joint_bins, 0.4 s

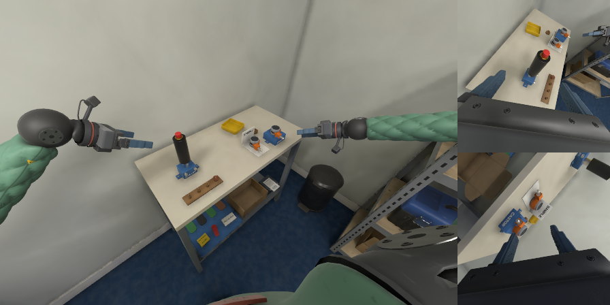R joints 19 102 -49 115 5 23 114, 624 -550 935, 64 63 -44, -29 73 62, 66. L joints 40 47 -31 132 -106 71 11, 643 113 1061, 36 -70 -62, -82 -56 14, 110. Torso joints 656. Base. Camera 137 -29 1419, 68 -23 -69, -32 -95 0

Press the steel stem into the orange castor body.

done
